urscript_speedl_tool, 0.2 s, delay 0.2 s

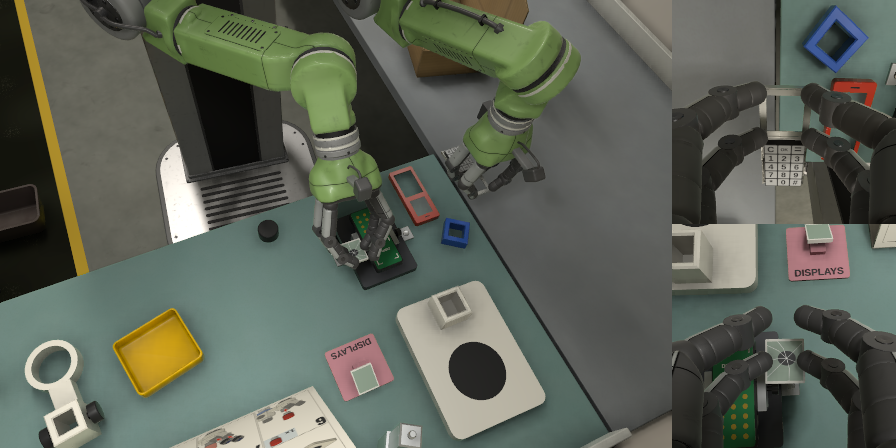R 64 689 337, 22 79 -57, -93 0 -37, 14, tips 18 -15 147, 18 15 147, -18 17 147, -18 -17 147. L 261 708 475, 0 100 0, -92 0 -40, 22, tips 18 18 145, 18 -20 146, -18 -20 146, -18 21 146. Base. Camera 792, 4 88 48, 100 -5 0

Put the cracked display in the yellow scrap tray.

speedl(in_tool([0.023, 0.242, 0.006, -0.11, 0.03, 0.13]), a=5) # right
rq_move(226) # right
set_thumb([0.000, 0.000, 0.000]) # right
set_index([0.000, 0.000, 0.000]) # right
set_middle([0.000, -0.005, -0.005]) # right
set_ring([0.000, 0.004, -0.005]) # right
speedl(in_tool([0.000, 0.000, 0.000, 0.00, 0.00, 0.00]), a=5) # left
rq_move(240) # left
set_thumb([0.000, 0.000, 0.000]) # left
set_index([0.000, 0.000, 0.000]) # left
set_middle([0.000, 0.000, 0.000]) # left
set_ring([0.000, 0.000, 0.000]) # left
set_base([0.000, 0.000, 0.00])
